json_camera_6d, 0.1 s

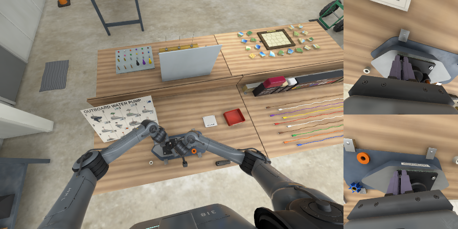R 44 249 853, -5 35 94, -89 41 -20, 9. L -62 193 875, 5 38 92, 96 -27 6, 9. Base. Head -12 69. Camera 966, 0 -36 -93
{"right": {"position": [0.044, 0.249, 0.853], "rotation": [0.454, 0.843, -0.288, -0.890, 0.412, -0.198], "gripper": 0.009}, "left": {"position": [-0.062, 0.193, 0.875], "rotation": [-0.278, -0.883, 0.378, 0.959, -0.275, 0.064], "gripper": 0.009}, "base": [0.000, 0.000, 0.000], "head": [-0.202, 1.200]}

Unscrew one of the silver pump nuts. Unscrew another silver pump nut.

{"right": {"position": [0.043, 0.247, 0.854], "rotation": [0.834, 0.529, -0.155, -0.550, 0.776, -0.308], "gripper": 0.006}, "left": {"position": [-0.062, 0.193, 0.875], "rotation": [-0.715, -0.632, 0.297, 0.697, -0.674, 0.245], "gripper": 0.006}, "base": [0.000, 0.000, 0.000], "head": [-0.201, 1.200]}
